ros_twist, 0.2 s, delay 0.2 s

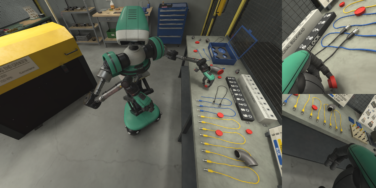R 459 -166 1045, 0 1 -100, 90 43 1, 42, tips 15 18 124, 23 75 125, 6 75 125, -10 40 66, -22 39 59. L 484 475 889, 14 -4 -99, -98 -17 -13, 12, tips 14 -26 124, 15 -63 126, 7 -44 67, -10 -42 60, -21 -40 54. Base. Camera 809 -380 1647, -58 31 -75, 53 84 -7

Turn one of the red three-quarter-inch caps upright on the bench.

right_twist: {linear: {x: 0.000, y: 0.000, z: 0.000}, angular: {x: 0.00, y: 0.00, z: 0.00}}
right_gripper: {position: 0.042}
right_thumb: {thumb_x: 0.000, thumb_y: 0.000, thumb_z: 0.000}
right_index: {index_x: 0.000, index_y: 0.000, index_z: 0.000}
right_middle: {middle_x: 0.000, middle_y: 0.000, middle_z: 0.000}
right_ring: {ring_x: 0.000, ring_y: 0.000, ring_z: 0.000}
right_little: {little_x: 0.000, little_y: 0.000, little_z: 0.000}
left_twist: {linear: {x: 0.011, y: 0.051, z: 0.002}, angular: {x: -1.06, y: -0.15, z: 0.23}}
left_gripper: {position: 0.000}
left_thumb: {thumb_x: 0.000, thumb_y: 0.000, thumb_z: 0.000}
left_index: {index_x: 0.000, index_y: 0.000, index_z: 0.000}
left_middle: {middle_x: 0.000, middle_y: 0.000, middle_z: 0.000}
left_ring: {ring_x: 0.000, ring_y: 0.000, ring_z: 0.000}
left_little: {little_x: 0.000, little_y: 0.000, little_z: 0.000}
cmd_vel: {linear: {x: 0.000, y: 0.000}, angular: {z: 0.00}}
